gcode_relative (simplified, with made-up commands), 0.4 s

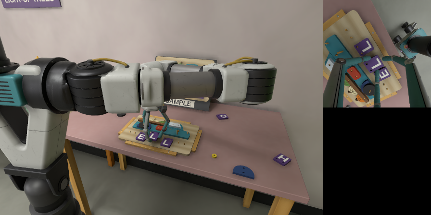R 324 -278 42, -1 0 -100, -29 96 0, 44, tips 0 -30 199, 21 13 198, -27 16 199. Base. Camera -341 -427 546, 87 14 -47, 15 -99 -1

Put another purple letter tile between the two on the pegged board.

G91 G1 X0.5 Y-0.5 Z-2.6 A0.0 B-0.3 C0.0 S29.4
